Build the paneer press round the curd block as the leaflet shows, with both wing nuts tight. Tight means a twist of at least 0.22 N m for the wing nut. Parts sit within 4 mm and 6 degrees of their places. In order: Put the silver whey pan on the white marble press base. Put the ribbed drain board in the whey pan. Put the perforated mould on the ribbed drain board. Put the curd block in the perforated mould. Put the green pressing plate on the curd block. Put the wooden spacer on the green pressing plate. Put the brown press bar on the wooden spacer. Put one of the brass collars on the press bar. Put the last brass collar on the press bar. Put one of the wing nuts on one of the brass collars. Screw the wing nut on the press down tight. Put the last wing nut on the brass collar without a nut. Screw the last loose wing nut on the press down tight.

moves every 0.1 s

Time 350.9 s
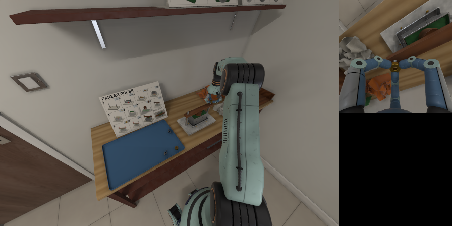C546 R580640411502600499414502551019t500482631i514508632m485508631e559550330

R500506500
R500505500
R500505500
R500505500
R500506500
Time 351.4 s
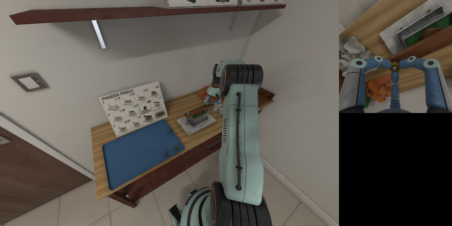C546 R580642411502600499414502551019t500482631i514508632m485508632e560551331

R500506500
R500505500
R500504500
hold
hold
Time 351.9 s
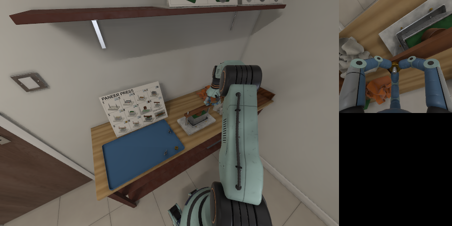C546 R580645411502600499414502551018t500482632i514508632m485508631e560552332

Rt500503498i497498498m505498497
Rt500501499i499499499m502499499
Rt500499500i501501500m499500500
Rt500497500i503502500m497502500
Rt500496500i503502500m496502500
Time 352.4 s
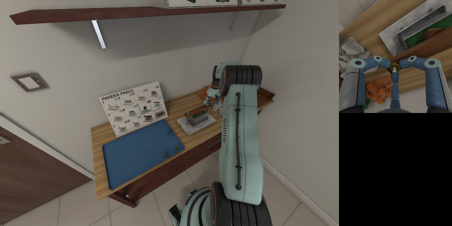C546 R580645411502600499414502551022t500480632i516509631m483508631e560552332

Ri503502500
hold
hold
Ri501501501
Ri501501501m499501501
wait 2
R497490497501499500500t500501500
R493481492504498500500i500500501m500500501
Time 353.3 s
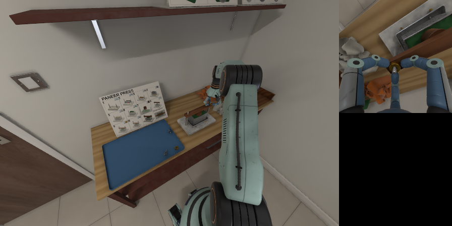C546 R580644410502600500414502551028t500477632i519511632m480510632e559551331

R483484481511496500500i501500500
R473495469518494499500m500501500
R465501460521492499500t500500501m500501500
R461503454520491499500i500501500
R460505452516491498500
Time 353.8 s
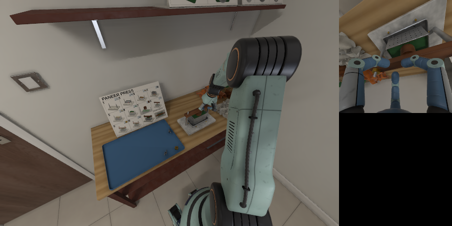C546 R565640395501595531408489538028t500478632i519511632m480511632e550527308

R460505452510491498500
R460505454503491499500
R460506455498490500500
R459508455494490500500i500500501
R459509456491490499500
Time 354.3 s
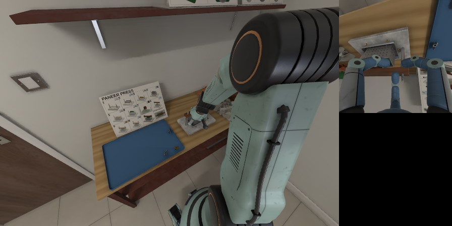C546 R542643369498593537403489521029t500478633i519511632m481511632e542518290

R459511456487490498500
R460513457484491497500
R462518459483491497500
R463524462483491498500
R469533469485493498500
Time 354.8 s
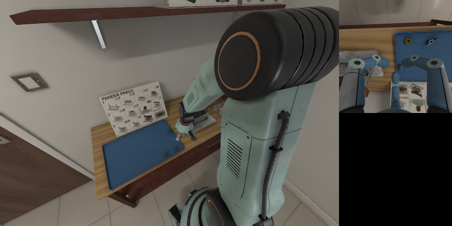C546 R521652346498599512400497505029t500478633i519511633m481511632e535519289

R480543480489496499500
R490542490494498500500
R496533497497499500500
R499520499
R500508500
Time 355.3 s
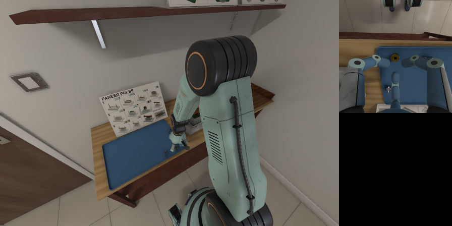C546 R515671339499600500400499501029t500478633i519511633m481511632e527529305

hold
hold
hold
R500503500
R500505501
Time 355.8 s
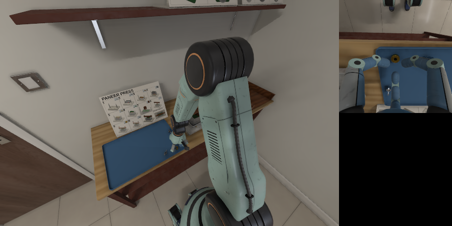C546 R515672339499600500400499501029t500478633i519511633m481511632e527529306

R500506501
R500506501
R500507500501499500500
R501509500
R500513500
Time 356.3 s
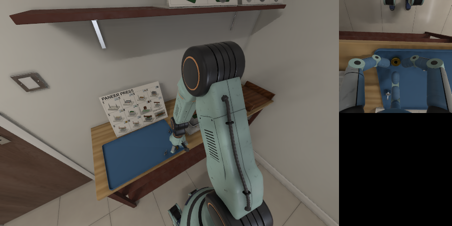C546 R515676340499600501400499500029t500478633i519511633m481511632e526532309

R500516501
R500514500
R500510500
R500505500
R500503500i501500501
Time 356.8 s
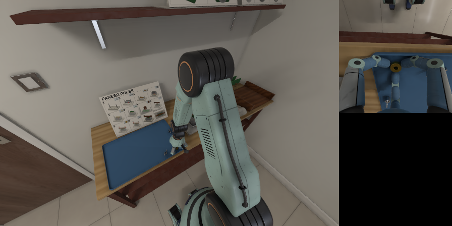C546 R515681340499600501400499500028t500478632i519511632m481511632e524536313

Rt500499501
hold
Rt500504501i497498501m504498501
hold
Ri497498501
Rt500503501i497498501m504498501
Rt500499500i499499500m501499500
Rt500501499i497498498m504498498
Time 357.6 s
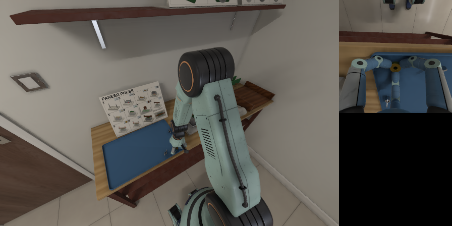C546 R515681340499600501400499500020t500482632i516509632m484509632e524535313

Rt500503498i494497496m506497496
Rt500504498m506497496
Ri494497497m506497497
R500501500
R500492500
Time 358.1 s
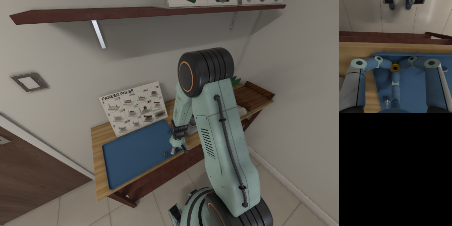C546 R515681340499600501400499500019t500482631i515509631m485509631e524536313

R501481502
R505468509
R508459517
R511454523
R513452528500501500500
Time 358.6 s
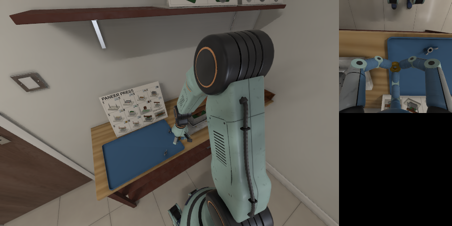C546 R519660348499600502400499500019t500482631i515509631m485508632e531526302

R515454532
R516457536
R519462542
R521470546500500499500
R521479548
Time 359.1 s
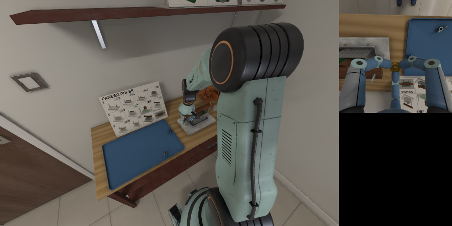C546 R529640370499600501400499501019t500482631i515509631m485509632e537523299

R520488545
R516495537
R511498526t500504498i495496498m505496497
R506499513
hold
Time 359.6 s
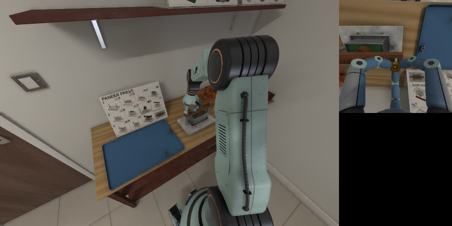C546 R536637385499600501400499501019t500482632i515508632m485508632e539529309

hold
hold
hold
hold
R498501501499501499500
R497502501497501499500
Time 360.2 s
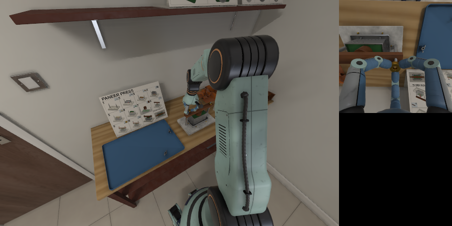C546 R535637385500600501400500501019t500482632i515508632m485508632e539529310

R498504501
R499505501
R500505500
R500506500
R500506500
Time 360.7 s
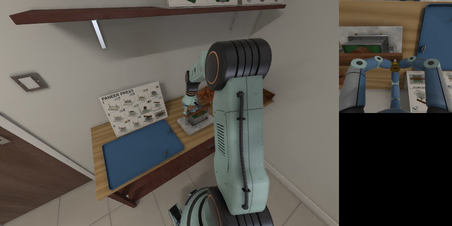C546 R535640385500600499400501502019t500482632i515508632m485508632e539531312

R500505500
R500505500
R500505500i494497496m505496497
R500505500
R500506500
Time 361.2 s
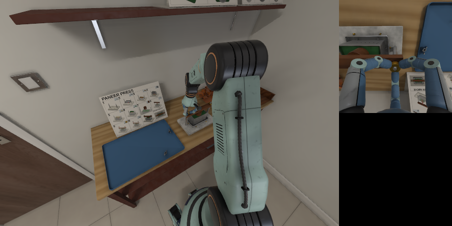C546 R535643385500600499400500502018t500482632i515508632m485508632e539532313

R500506500
R500505500
R500503500
hold
hold
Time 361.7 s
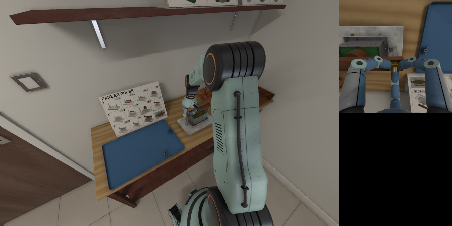C546 R535645385500600499400500502018t500482632i515508631m485508632e539532314

Rt500502499i497498499m503498499
Rt500499500i499500500m501500500
Rt500498500i502501500m498501500
Rt500496500i504502500m496502500
Rm496502500
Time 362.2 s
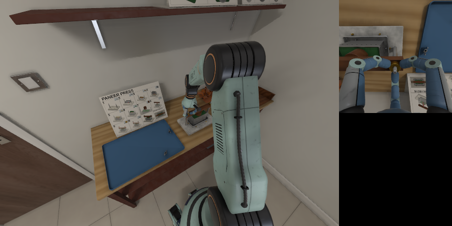C546 R535645385500600499400500502024t500479632i517510632m483509632e539532314

Rt500497500
hold
Ri501501500
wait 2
R500497500
R500492500
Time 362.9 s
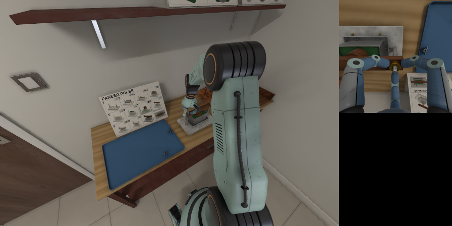C546 R535644385500600499400500502028t500477632i519511632m481510632e539532314

R500488499m500501500
R500486499i501500501
R500489500t500500501m499501501
Ri501501501
hold
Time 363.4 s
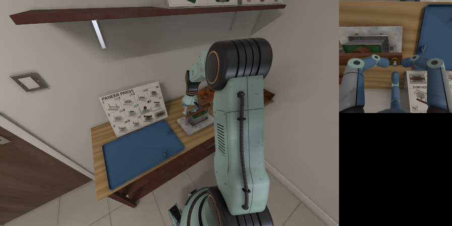C546 R535639385500600499400500502030t500477633i520511633m480511633e539530311

R500500501m500501500
hold
Rt500497502i503501502m498502502
Rt500485510i513507510m487507510
Rt500464516i531518516m469518516
Rt500450512i544525512m456525512
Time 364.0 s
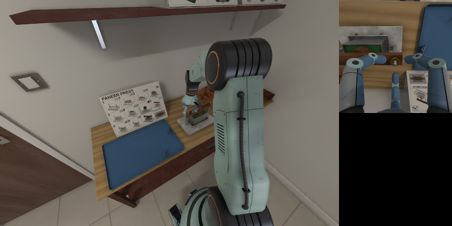C546 R535639385500600499400500502058t500462643i532518643m468518642e539530311

Ri539523504m461523504
Rt500474498
hold
hold
hold
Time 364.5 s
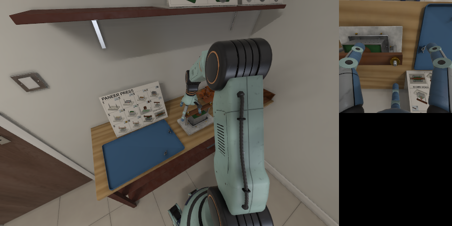C546 R535639385500600499400500502142t500419647i570541647m430541647e539530311

R498490496502500500500t500512500i490494500m510494500
R494483490506501502500t500513500
R484493476515504504500t500511500i491494500m509494500
R475509462521507507500t500507499i491495499m509495499
R469516453520509508500t500505500i491495500m509495500
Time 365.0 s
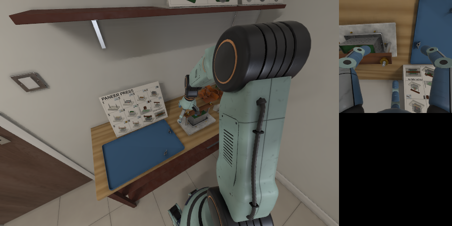C546 R528637376495598519400493507120t500432647i559534647m441534647e538521296

R467519450514510508500t500505500i491495500m510495500
R466520451504509507500t500506500i490494500m510494500
R466521453496509505500t500507500i490494500m510494500
R466525455490508502500t500508500i490494500m510494500
R467529457486508499500t500508500i490494500m510494500
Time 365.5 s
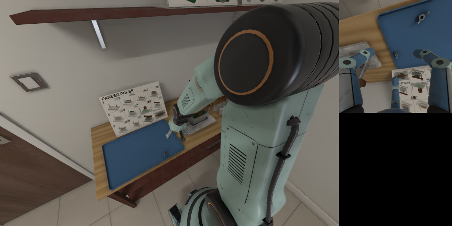C546 R509648350490596526404484524090t500442647i544526647m456525647e534517286

R469532461484508497500t500508500i490494500m510494500
R472533465483507496500t500508500i490494500m510494500
R478527473486505496500t500508500i489494500m511494500
R485519481490504497500t500511500i489494500m511494500
R493510490t500512500i489494500m511494500
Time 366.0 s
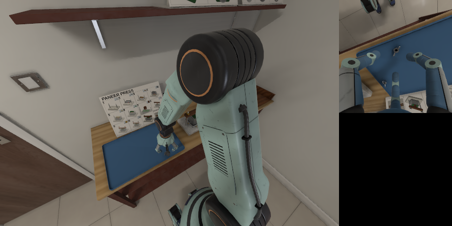C546 R496664332499600503407498538059t500455647i529517647m471517647e522524295

Rt500512500i495497500m505497500
R500500500499500500500t500513500i495497500m505497500
Rt500513500
Rt500503499i494496498m506496498
Rt500505500i499499500m501499500
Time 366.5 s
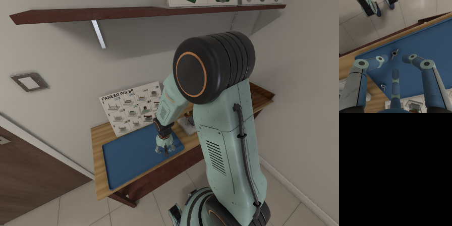C546 R496664331499600501408499538035t500473647i521512647m479512647e521525296

hold
hold
R499510500
R498520500
R498524500
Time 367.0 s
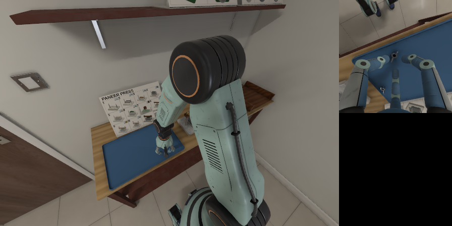C546 R495669331499600501408499538032t500476647i521512647m479512647e519528299

R498524500
R499519500
R500513500
R500506500
hold
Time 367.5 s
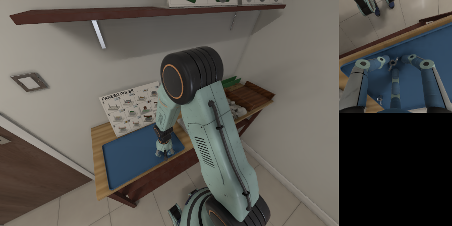C546 R495677331499600501408499538032t500476647i521512647m479512647e514533305

hold
Rt500505500i495497500m505497500
hold
Rt500506500
Rt500505500i495497500m505497500
Rt500505500i495497500m505497500
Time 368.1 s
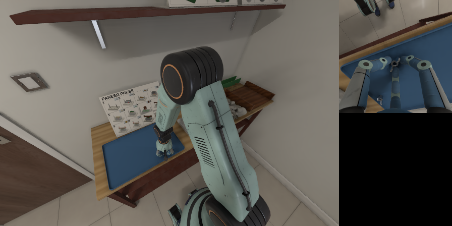C546 R495677331499600501408499538021t500481647i516509647m484509647e514533305

Rt500505500
Rt500503500i495497500m505497500
Rt500500499i495497500m501500500
Rt500500499i495497499
Rt500504498i496498498m504498498
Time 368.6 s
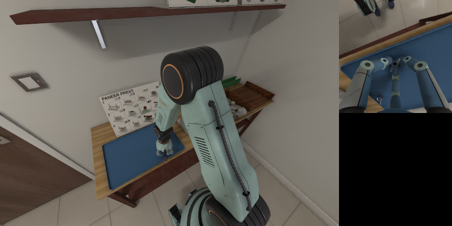C546 R495677331499600501408499538015t500482647i512507647m487507647e515533305

Rt500509497i493497496m508495496
Rt500512495i490495494m512493493
Ri489494494m512492494
Rt500510496m511492494
R500502500i490493494
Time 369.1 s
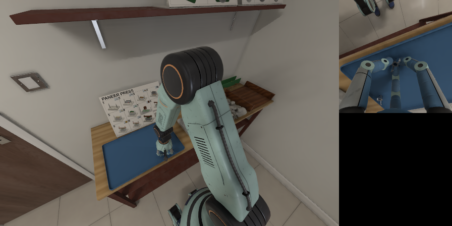C546 R495677331499600501408499538012t500485646i511507646m489507646e514533305

hold
R501496500
R501486501
R508475507500498500500
R520468518500495500500
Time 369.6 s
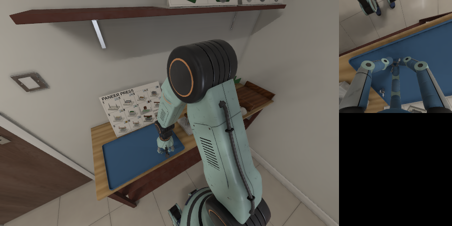C546 R498669333499600501407499536012t500485647i511507646m489507647e518529302

R529466527500493500500
R535466533500491499500
R538467536500490499500
R538467537500490499500
R539467537500490499500
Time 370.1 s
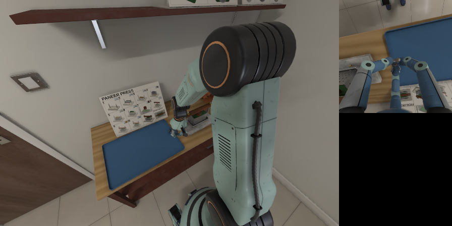C546 R517651352499600501402499519012t500485647i511507646m489507647e532522296

R539468537500489499500
R539469538500489499500
R540473539500489499500m510491494
R542478540500489500500
R544483542500489500500
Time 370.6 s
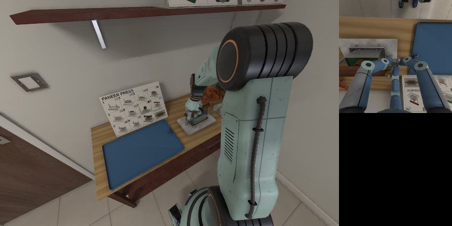C546 R540636373498600500400498498012t500484647i511507646m489506647e541523300

R545489543500488499500
R544494543501488499500
R545497544501488499500
R546500543501488499500
R544501542501489500500
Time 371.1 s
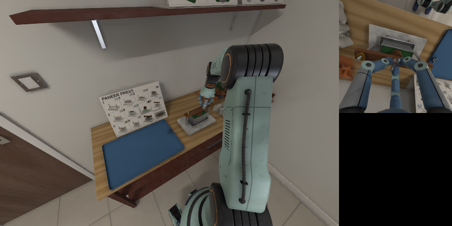C546 R565633397499600500403499475012t500484647i511507646m489506647e550534316

R542500540501489500500
R536500535501490499500
R527501526501493499500i491493495
R515501515501496500500
R507500506
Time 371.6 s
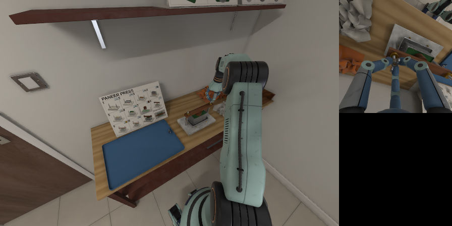C546 R580633411499600500407499462012t500484647i511507646m489506647e560548329

hold
hold
R499500501
hold
hold
hold
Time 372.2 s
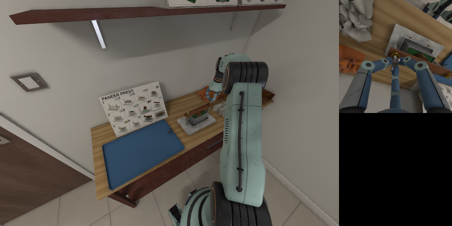C546 R580633411499600501407499462012t500484647i511507646m489506647e560548329

R500501500501500499500
R499502500503500497500
R499503500504500497500
R499505500
R500506500
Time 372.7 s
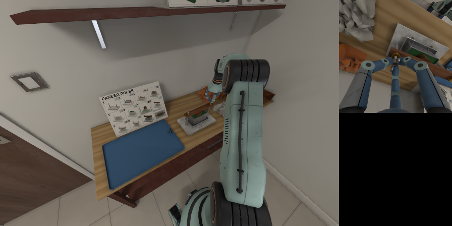C546 R580635411502600505407504462012t500484647i511507646m489506647e559546328

R500506500
R500505500
R500507500
R500500500i492493496
hold
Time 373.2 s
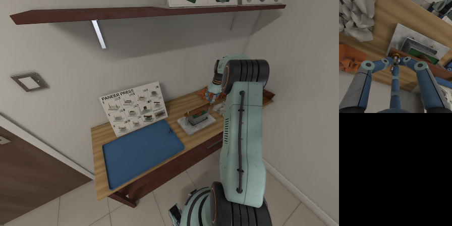C546 R580635411502600505407504462012t500484647i511506646m489506647e559546328

hold
hold
hold
hold
R501500500500523501500
R501500501501546502500
